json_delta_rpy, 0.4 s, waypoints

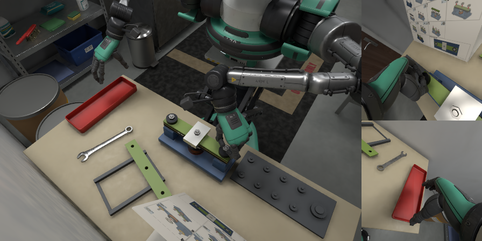R 404 -341 956, 0 2 -100, 98 -19 0, 96, tips 15 -12 123, 21 106 124, 4 106 125, -13 107 122, -28 104 102. L 442 178 954, 1 0 -100, -42 -91 0, 4, tips 20 -33 106, 18 -59 108, 7 -45 62, -10 -43 56, -22 -42 51. Base. Camera 772 282 1542, -46 -38 -80, -60 80 -3

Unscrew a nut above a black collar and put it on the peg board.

{"right": {"position": {"x": 0.0, "y": 0.4, "z": -0.4}, "thumb": {"thumb_x": -0.1, "thumb_y": 0.0, "thumb_z": 0.0}}, "left": {"position": {"x": 0.5, "y": 0.7, "z": 0.6}, "rotation": {"roll": 0.0, "pitch": 0.4, "yaw": 9.1}, "grip": 0.00, "thumb": {"thumb_x": 1.0, "thumb_y": -13.5, "thumb_z": -6.8}, "index": {"index_x": 2.0, "index_y": 11.7, "index_z": -7.0}, "middle": {"middle_x": 0.0, "middle_y": 0.4, "middle_z": 0.2}, "ring": {"ring_x": -0.2, "ring_y": -0.2, "ring_z": -0.2}, "little": {"little_x": 0.8, "little_y": 0.8, "little_z": 0.7}}, "base": {"forward": 0.2, "left": 0.0, "turn_left": 0.0}}
